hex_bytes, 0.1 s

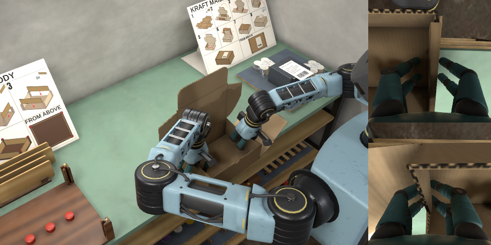R 193 982 940, -18 96 21, -77 0 -64, 0, tips 18 -6 130, 19 7 130, -19 4 131, -19 -8 130. L 29 974 804, 0 100 0, -77 0 -64, 34, tips 19 25 131, 19 -25 131, -19 -25 131, -19 25 131. Base. Camera 1808, 0 69 73, 100 0 0

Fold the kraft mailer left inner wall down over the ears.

800800800800800800FFF800800800800800800800800800800800800804809776800800800C348007E580080081D7FE80081D7FE8007E37FF800800800
